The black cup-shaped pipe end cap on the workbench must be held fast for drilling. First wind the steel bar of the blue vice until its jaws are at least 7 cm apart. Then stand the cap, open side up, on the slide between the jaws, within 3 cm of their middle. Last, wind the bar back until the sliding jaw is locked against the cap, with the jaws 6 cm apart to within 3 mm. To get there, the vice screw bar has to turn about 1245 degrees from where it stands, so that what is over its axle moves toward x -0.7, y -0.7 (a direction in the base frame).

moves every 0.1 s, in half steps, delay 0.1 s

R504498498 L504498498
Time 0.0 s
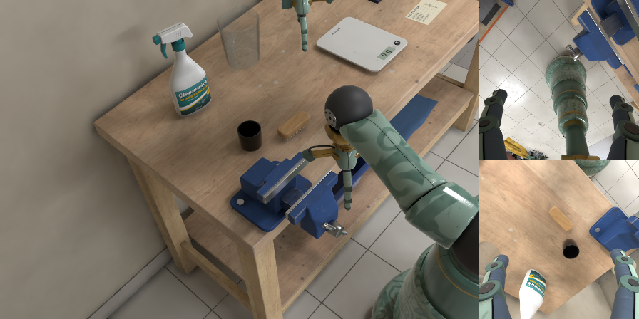C550 R514666474500600500503500400083t500451596i500549597e572632499 L524672379500600500497500600083t500550596i500451597e561638328

R503504497e493514496 L503504500
R501516499e490540496 L501516499e494528503
R501530499e489564497 L501530499e494550503
R503542500e489574497 L501542499e494558503
R503552500e489578497 L503552500e496562502
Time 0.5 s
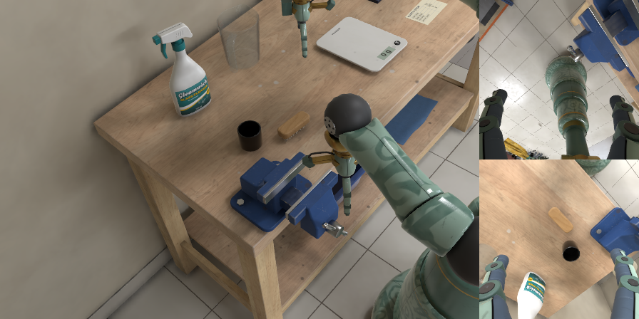C550 R514673474500600500503500400083t500450596i500549597e570644499 L524678379500600500497500600083t500550596i500451597e560647328

R504552498e490576496 L504552498e496562502
R503538497e491558495 L503540497e496550502
R503528497e491546495 L503530497e496540502
R503534497e491552495 L504536498e494544503
R503540500e490558493 L503538500e494548503
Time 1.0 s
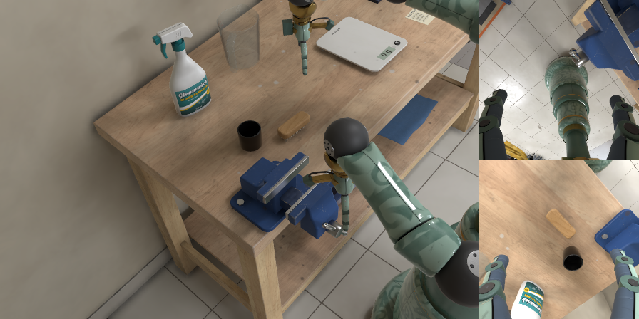C550 R514684474500600500503500400083t500450596i500549597e569658499 L524689379500600500497500600083t500550596i500451597e559658328

R503534500e490554493 L503534500e494544503
R504526498e490552493 L504528498e494542503
R504516498e487546490 L503516497e494534503
Re490526490 Le496518502
L503498500
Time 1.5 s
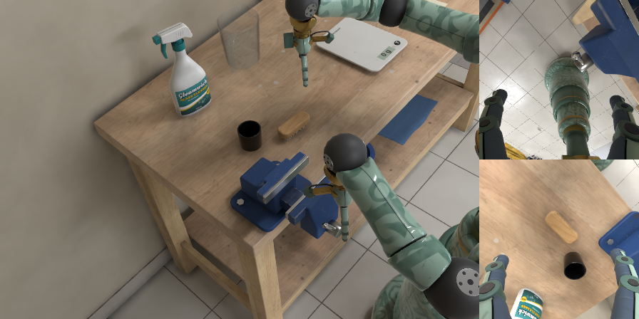C550 R514692474500600500503500400083t500450596i500549597e567672498 L524697378500600500497500600083t500550596i500451597e558670328

R504498498
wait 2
Lt500497501i500502501
Lt500480506i500508503
Lt500458506i500523507
Lt500441496i500537506
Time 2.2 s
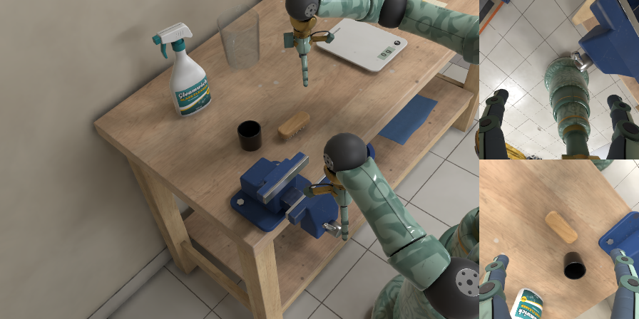C550 R514691474500600500503500400083t500450596i500549597e567673498 L524697379500600500497500600081t500544598i500453598e558670328

Lt500443484i500536503
Lt500464484
hold
hold
Lt500490492i500513499
R500500497501502501500 L504500496506500503500
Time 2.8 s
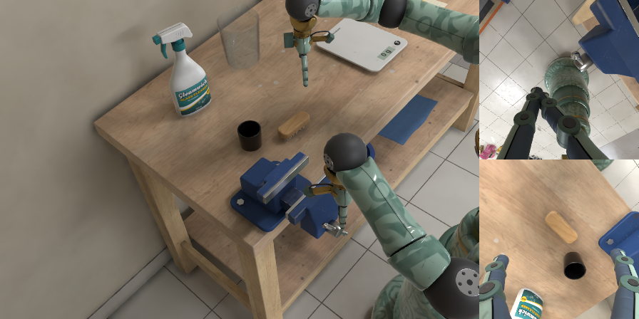C550 R514691474500600500503500400083t500450596i500549597e567673498 L524697379500600500497500600000t500486595i500480604e558670328

R494502494503506503500 L508502491513500507500i500513499e515504478
R486506492503512503500 L514508485523502511500t500490491e529512461
R479510491503516506500e487490488 L518514481536502517500i500508500e547522442
R471514487506520508500e487484488 L519518477543502521500i500512499
R467516485507526510500e478488479 L519520477546504524500t500490491i500507500
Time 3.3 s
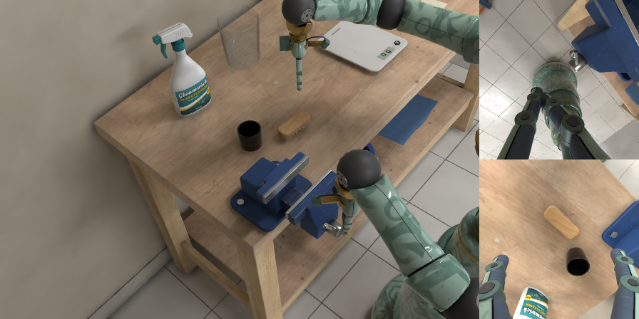C550 R510693473498600502495502400083t500450596i500549597e566672496 L526699376492598518499482598000t500487595i500480604e565673319

R461522485507528513500 L516522480546504524500t500488488i500511499
R460526484507528513500 L515522481546502524500t500490490i500507500
R460530484506530511500 L512524484547502526500t500490489i500511499
R459532486506530514500 L511526488547502526500t500491491i500507500
R459534486506528514500 L508528491547502526500t500491490i500510499
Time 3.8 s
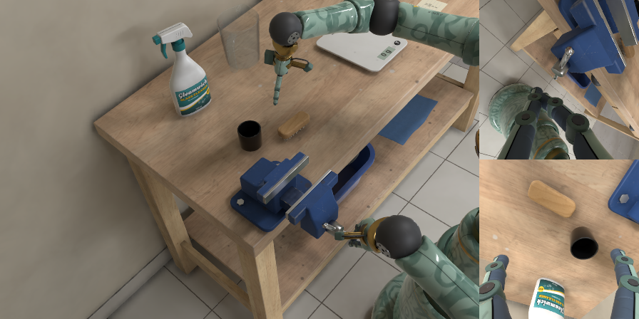C550 R499700469489599510468507405083t500450596i500549597e560672490 L529705372472577557510443582000t500487594i500480604e587680304

R459536486503528514500 L507528493547504526500t500490490i500506500
R460538487503528514500 L503530494547502526500t500488488i500509499
R461540485505528515500 L500532497546500527500t500491490i500506500
R466538487503526514500 L499534499545500526500t500490489i500505500
R471534489502522513500 L496534502545500526500
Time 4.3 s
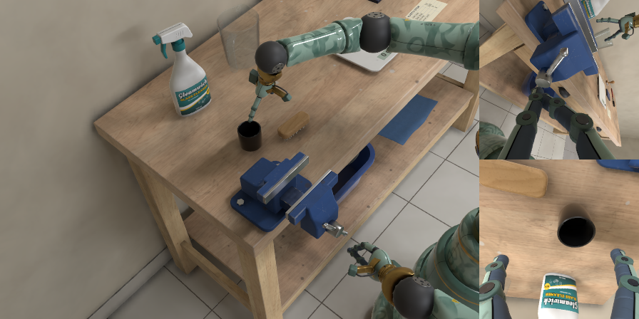C550 R487710465480596519443505418083t500450596i500549597e554676481 L530713370459537583529418550000t500488593i500481604e600685300

R477528492502516510500 L497532503540500524500t500491491i500504500
R483520495500512508500 L500524503530500518500t500492492i500508499
R490512496500508506500 L501514501519500512500i500503500
L501506501i500508500
Lt500493493
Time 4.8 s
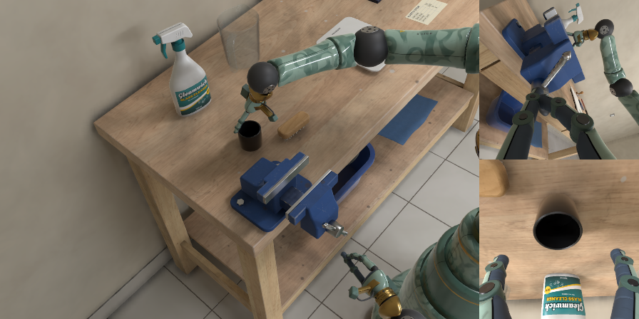C550 R480717463475594524431500427083t500450596i500549597e551679473 L529720370455501589544413523000t500487591i500480604e605705308

Li500509500
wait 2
Li500507500
R506496503 L506498503t500494493i500503500
Li500507500
Lt500494494i500507500
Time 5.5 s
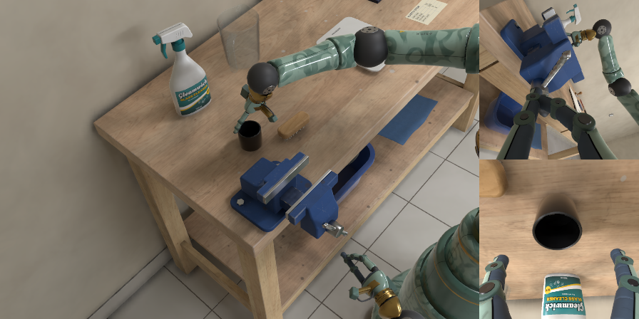C550 R480717463475594524431500427083t500450596i500549597e551679474 L529720370455500589545414523000t500487590i500479604e605705308

L501498501501500501500
Lt500494495
R503500500 L501498501500500500500t500494495i500506499
R503516503 L490498513i500506499
R500534506 L475496529t500494495i500502500
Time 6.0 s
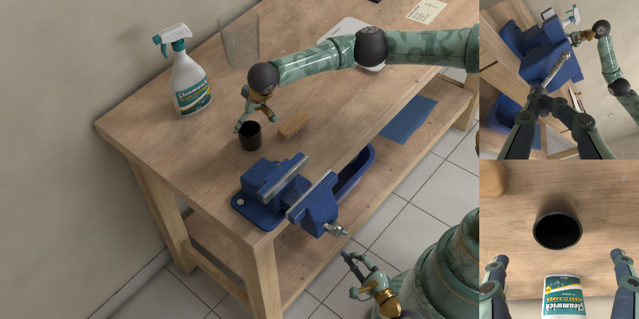C550 R480718463475594524431500427083t500450596i500549597e551679474 L528720371455500589545414522000t500488591i500480604e605705308

R499544507 L464496541i500506499
R499548507 L460494545i500502499
R499540507 L469488542t500494495i500506498
R500526506 L480482536t500494495i500503499
R503514503 L492486523i500506498
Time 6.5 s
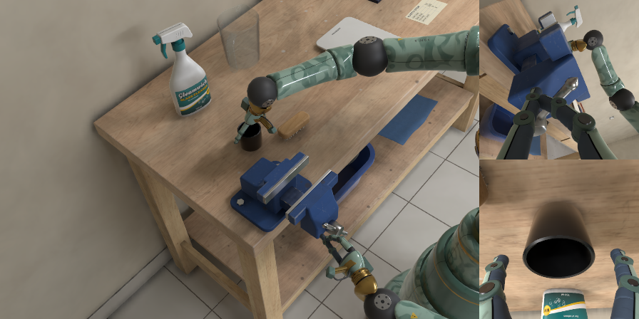C550 R479729464475594524431500427083t500450596i500549597e551684471 L519718381455500589545414522000t500487591i500480604e595709314

Lt500495496i500506498
Li500506499
Li500505500
Li500505500
hold
Rt500507500i500490500 L506494503
Rt500512500i500488500 L512484511i500505500
Rt500511500i500489500 L523476522
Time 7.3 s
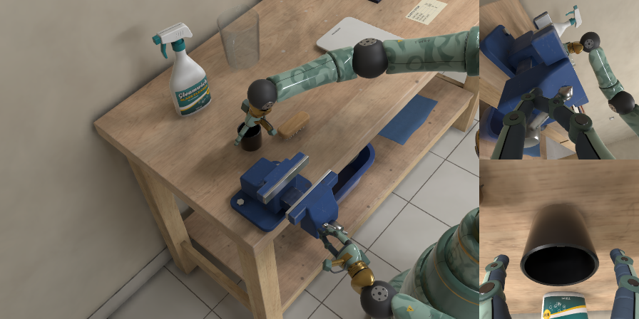C550 R479731464475594524431500427083t500452597i500547597e551685471 L518717383455500589545414522000t500485589i500480603e593709314

Rt500509499i500490499 L539470537t500496497
Rt500507500i500491500 L552478552t500497498
Rt500505500i500496500 L564500566t500495501i500511499
Rt500504501i500494500 L567530569t500499498i500514498
Rt500513500i500472495 L558560561t500500498i500515498
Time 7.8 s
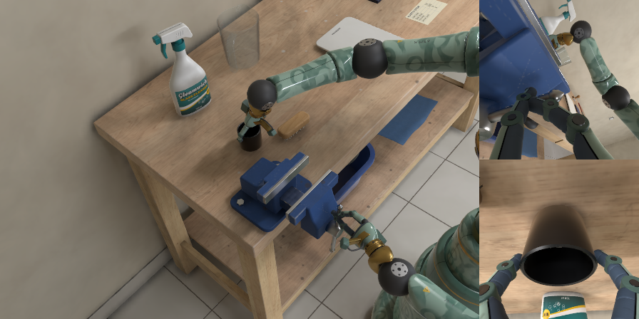C550 R479731464475594524431500427057t500466597i500534597e551685471 L530713395455500589545414523000t500480588i500476603e596709314

Rt500527495i500455482 L538582539t500500497i500516498
Rt500534491i500452475 L515596514i500515498e535558547
Ri500456478 L488594486t500497497i500514497
Rt500535490i500458478 L464580463i500514497
Rt500529493i500462484 L446556443i500514496
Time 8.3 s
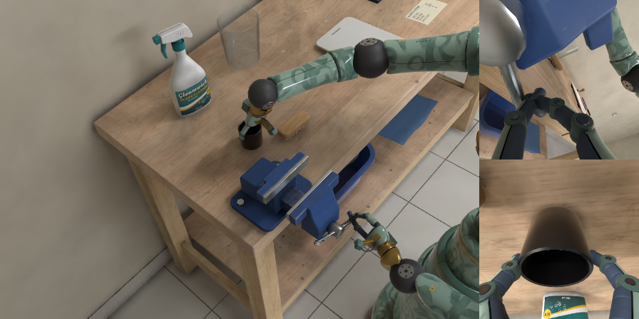C550 R479730464475594524431500427051t500466597i500528597e551685471 L535733399455500589545414522000t500486590i500483603e603720322

Rt500525495i500466488 L436522431i500514496
Rt500522497i500470491 L434486430t500495496i500515496
Rt500520498i500473493 L442450437t500494495i500517496
R503498500t500518498i500475494 L459420453
Rt500517498i500476494 L478400474t500493494i500507499
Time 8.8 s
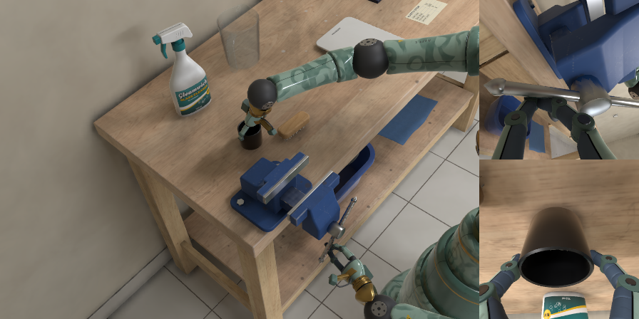C550 R479731465475594524431500427052t500466596i500529597e551685470 L521736384456500590544413522000t500487590i500484603e596719323

L506400506t500494494i500504500
Rt500517499i500477495 L532410536t500494494i500504500
L554432554
L567464569i500513499
R504498501 L571500573t500500501
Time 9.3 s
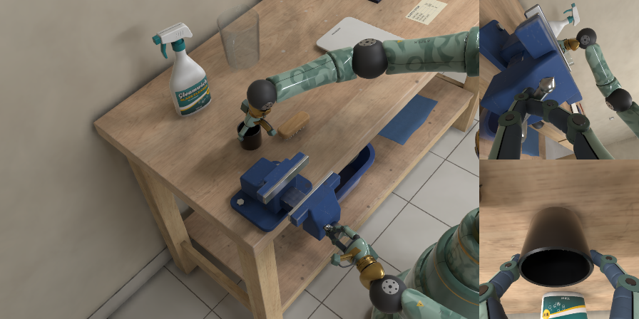C550 R479731464475594524431500427053t500465596i500529597e551685471 L524713386455500589545413523000t500480584i500472603e596708313

L570536569t500501501i500521498
L555566552i500520498
L533588532i500518498e537560546
L506596506t500498499i500516497e531554549
L480592478i500516496
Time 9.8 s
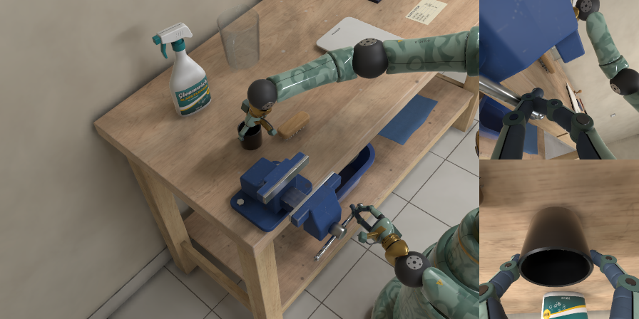C550 R479731464475594524431500427053t500465596i500529597e551685471 L537725400455500589546414523000t500484588i500482603e602717318

R501494501 L458574454i500516496
R501486499 L440546438i500516495
R504474496 L433510431i500517495
R504464493500498500500 L434474430i500518495
R507454493 L447440442i500518495
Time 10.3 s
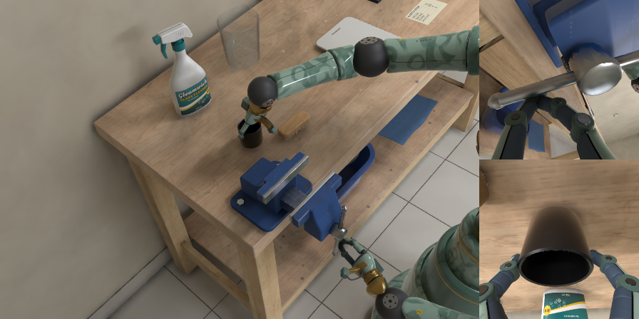C550 R479728464475594524431500427053t500465596i500529597e551684471 L526739388456500590545413522000t500486590i500484603e601722325

R508448491500498500500 L465412459t500494495i500515496
R507446490500496500500 L488400483t500494495i500506500
R508446491 L516400515t500491498i500504500
R510446493500498500500 L541416541t500495495i500505500
R510446493499498501500 L560442562t500495500
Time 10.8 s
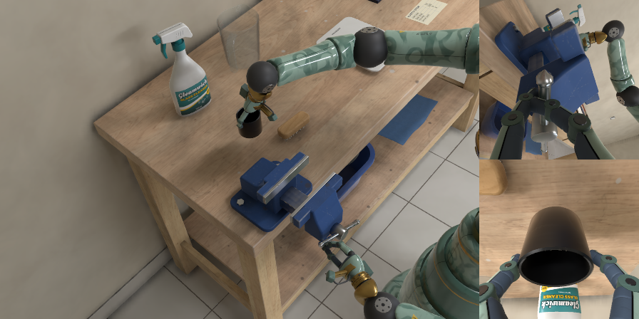C550 R480715461475594523433500426053t500465596i500529597e551678474 L520719380455500589544413523000t500480586i500476603e597712315

R510448493499496501500 L568476570t500502499i500515499
R511448488 L571512573t500503501
R514454483500498500500 L564548566t500504500i500522498
R519460474500496500500 L548574548i500521497
R522470465500496500500 L525590523i500516497e535558547
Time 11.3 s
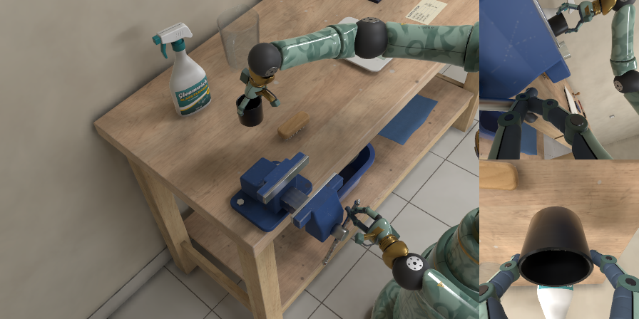C550 R482701458474594522435500424053t500465596i500529597e551673474 L535717396455500589545414523000t500482587i500478603e601712314

R522480460500496500500 L498596496i500515497e528552549
R521490454 L472588471t500496497i500515497e513538545
R523496453500498500500 L450566448i500515496
R524500451500496500500 L439534434i500515496
R524500451 L433498428i500516496
